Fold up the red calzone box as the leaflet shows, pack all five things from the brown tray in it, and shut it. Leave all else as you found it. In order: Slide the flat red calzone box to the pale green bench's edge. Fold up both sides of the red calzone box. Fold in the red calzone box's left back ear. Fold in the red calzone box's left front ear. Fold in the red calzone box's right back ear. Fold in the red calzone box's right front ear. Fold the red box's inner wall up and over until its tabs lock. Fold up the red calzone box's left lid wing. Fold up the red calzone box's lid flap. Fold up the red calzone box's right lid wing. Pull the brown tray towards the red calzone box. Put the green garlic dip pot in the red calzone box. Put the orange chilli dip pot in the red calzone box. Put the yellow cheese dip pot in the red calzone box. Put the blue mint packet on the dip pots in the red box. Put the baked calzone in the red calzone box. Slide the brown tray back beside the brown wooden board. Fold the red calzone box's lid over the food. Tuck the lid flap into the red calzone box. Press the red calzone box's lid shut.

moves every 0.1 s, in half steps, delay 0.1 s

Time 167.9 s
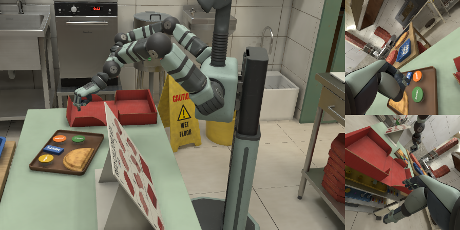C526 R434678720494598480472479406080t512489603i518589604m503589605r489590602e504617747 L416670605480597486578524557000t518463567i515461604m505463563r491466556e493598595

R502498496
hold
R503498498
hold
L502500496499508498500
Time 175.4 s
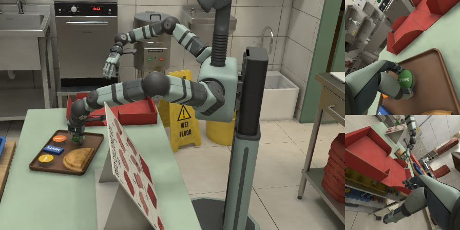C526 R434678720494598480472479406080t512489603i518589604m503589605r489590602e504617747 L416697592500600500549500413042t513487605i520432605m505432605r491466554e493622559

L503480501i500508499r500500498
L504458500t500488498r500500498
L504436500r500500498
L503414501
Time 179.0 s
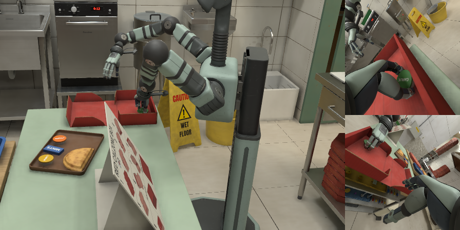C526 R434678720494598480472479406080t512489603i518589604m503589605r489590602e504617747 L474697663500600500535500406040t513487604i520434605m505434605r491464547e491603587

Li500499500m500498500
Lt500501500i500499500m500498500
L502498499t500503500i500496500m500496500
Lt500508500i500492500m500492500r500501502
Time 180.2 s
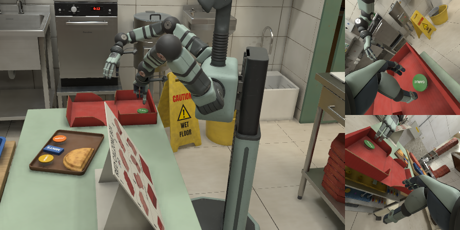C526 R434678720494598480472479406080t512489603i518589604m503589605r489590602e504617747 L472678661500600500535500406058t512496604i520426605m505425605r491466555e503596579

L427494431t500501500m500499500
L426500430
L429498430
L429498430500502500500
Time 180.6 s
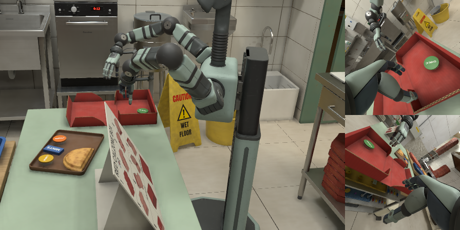C526 R434678720494598480472479406080t512489603i518589604m503589605r489590602e504617747 L457676647500600500535500406059t512497604i520425605m505425605r491466555e503601570

L427498431t500501500i499499500m500499500
L427498431
L427498431t500501500i500498500m500499500
L428498433i500499500
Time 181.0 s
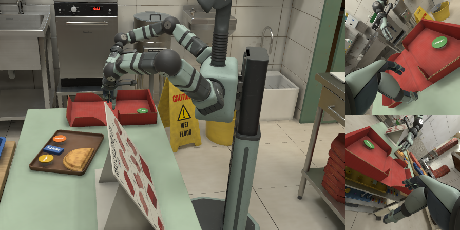C526 R434678720494598480472479406080t512489603i518589604m503589605r489590602e504617747 L441676632500600500534500406060t512497604i520424605m505424605r491466555e501605566

L428498433t500501500i500499500m500499500
L427498431
L427500431t500501500i500499500m500499500
L427500431t500501500m500499500
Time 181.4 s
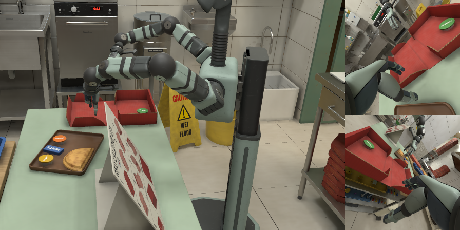C526 R434678720494598480472479406080t512489603i518589604m503589605r489590602e504617747 L425676617500600500534500406062t512498604i520423605m505423605r491466555e496609567

L427498431t500501500i500499500m500499500
L426498432501502502500
L433498437t500501500i500499500m500499500
L445498449
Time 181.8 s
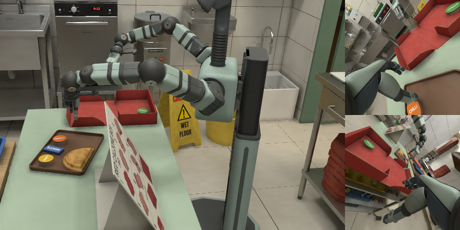C526 R434678720494598480472479406080t512489603i518589604m503589605r489590602e504617747 L409676602500600500534500406064t512499604i520422605m505422605r491466555e487616572

L459498462
L469498472
L483496482
L495498491
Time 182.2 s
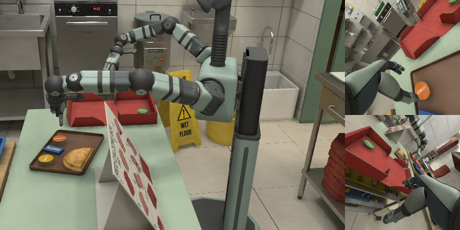C526 R434678720494598480472479406080t512489603i518589604m503589605r489590602e505616747 L398676592500600500533500406065t512499604i520422605m505422605r491466555e477629579

hold
hold
hold
hold
hold
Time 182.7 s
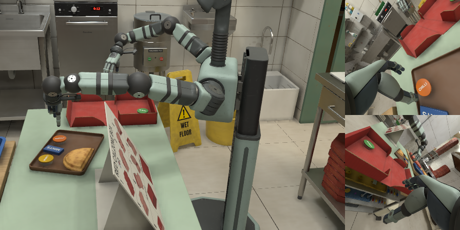C526 R434678720494598480472479406080t512489603i518589604m503589605r489590602e505616747 L398676591500600500533500406065t512499604i520422605m505422605r491466555e477630579

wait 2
L508538498
L509574495t500499500i500502500m500501500
L506576494t500495500m500503500
L503558498t500499500m500502500
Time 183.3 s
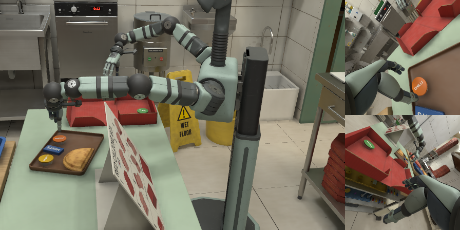C526 R434678720494598480472479406080t512489603i518589604m503589605r489590602e505617747 L398684591500600500534500406065t512499604i520422605m505422605r491466555e477632577

L504542502t500499500m500501500
L504528502t500495500i500504500m500503500
L505518501t500499500i500502500m500502500
L504512500t500496500i500504500m500505500
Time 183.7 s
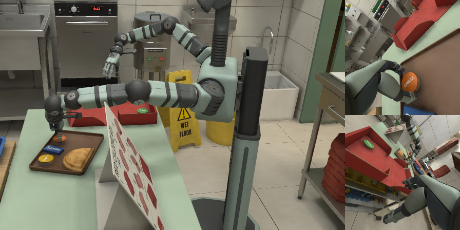C526 R434678720494598480472479406080t512489603i518589604m503589605r489590602e505616747 L398695590500600500534500406058t512495605i520425605m505425605r491466555e477636575

L504510500t500499500i500501500m500501500
L503508501t500494500i500503500m500502500r500500499
L504504502t500499500i500501500m500501500r500501500
hold
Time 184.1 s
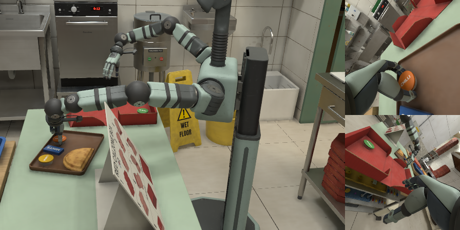C526 R434678720494598480472479406080t512489603i518589604m503589605r489590602e505616747 L398697590500600500534500406052t512492605i520428605m505428605r491466555e476637575

Lt500495500i500503500m500504500
L504498500t500499500i500502500m500501500
L504500500t500496500i500505500m500504500
Lt500498500i500501500m500501500
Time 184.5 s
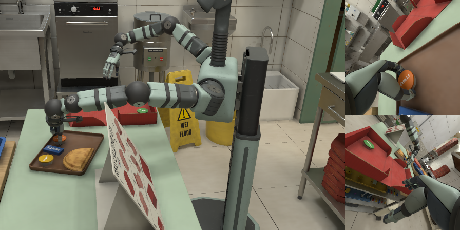C526 R434678720494598480472479406080t512489603i518589604m503589605r489590602e505616747 L398697590500600500534500406048t512490605i520430605m505430605r491467555e476637575

Lt501493500i500503500m500503500r500499499
Lt501488499i500505500m500505499r500500497
Lt501487499
Lt501487498i499508499m500507499r500500498
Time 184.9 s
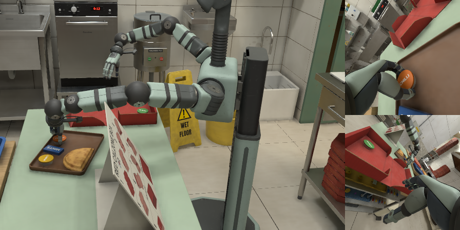C526 R434678720494598480472479406080t512489603i518589604m503589605r489590602e505616747 L398697590500600500534500406043t513487605i520431605m505432605r491466553e476637575

Li499508499m500507499r500500498
Lt500488498i499509499r500500498
L504490500m500507499r500500498
L504480500t500488498r500500498
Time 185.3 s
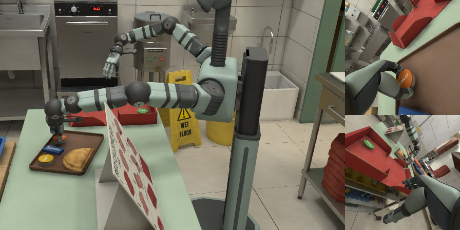C526 R434678720494598480472479406080t512489603i518589604m503589605r489590602e505616747 L398697590500600500534500406040t513486604i520432605m505434605r491466551e476637575

L505456501
L504432502m500506499r500499498
L504410502500500500500
L505406501
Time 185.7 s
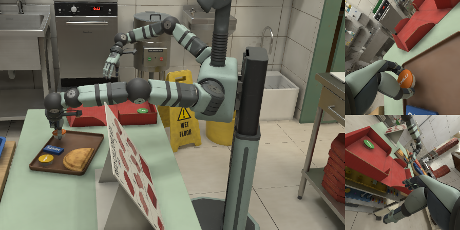C526 R434678720494598480472479406080t512489603i518589604m503589605r489590602e505616747 L398689590500600500534500406040t512486604i520433605m505434605r491466549e477633576

L505436501
Lr500499499
L504498500
hold
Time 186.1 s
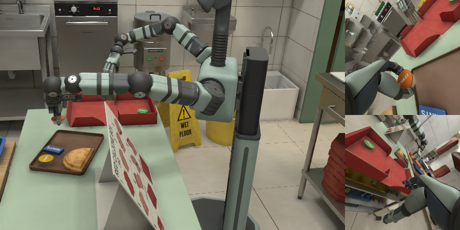C526 R434678720494598480472479406080t512489603i518589604m503589605r489590602e505617747 L398676590500600500534500406040t512486604i520433605m505434605r491465548e478630578

L506498503500498500500
L520498514500490500500
L537498524500484500500
L547496528500480500500e543450463
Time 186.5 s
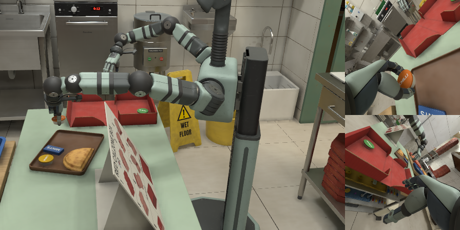C526 R434678720494598480472479406080t512489603i518589604m503589605r489590602e505616747 L399676592500600500536500407040t512486604i520433605m505434605r491464547e480626576

L553496536500474500500
L562498542498470501500
L568498548498468501500
L570496552500466500500
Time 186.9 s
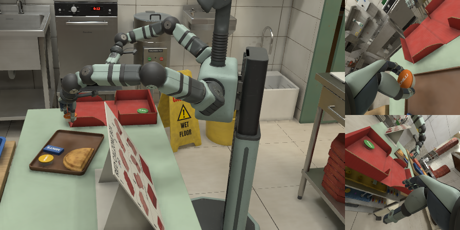C526 R434678720494598480472479406080t512489603i518589604m503589605r489590602e504617747 L411676600500600500556500417040t512486604i520433605m505434605r491464547e495614564

L569498550500466500500
L568498548500466500500
L568498548500466500500
L568498548500466500500
